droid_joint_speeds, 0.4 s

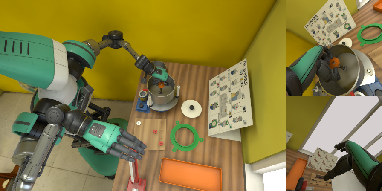R joints 133 63 -80 123 -113 92 -116, 452 -218 571, 49 -9 -87, 85 -15 50, 96, tips 15 -12 123, 21 106 124, 4 106 125, -13 107 122, -28 104 102. L joints 42 61 -37 124 43 -84 54, 480 245 207, 0 0 -100, -99 -12 0, 20, tips 17 -22 106, 17 -70 108, 6 -45 64, -10 -41 58, -22 -42 52. Torso joints 289. Base. Camera 574 -343 1129, -18 47 -86, 97 22 -8

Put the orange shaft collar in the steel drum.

[0.00, 0.00, 0.00, 0.00, 0.00, 0.00, 0.00, 0.00, 0.000, 0.000, 0.000, 0.000, 0.000, 0.000, 0.000, 0.000, 0.000, 0.000, 0.000, 0.000, 0.000, 0.000, 0.000, -0.08, 0.06, 0.00, 0.02, -0.01, 0.09, 0.00, 0.95, 0.000, 0.000, 0.000, 0.000, 0.000, 0.000, 0.000, 0.000, 0.000, 0.000, 0.000, 0.000, 0.000, 0.000, 0.000, 0.000, 0.000, 0.000, 0.000]
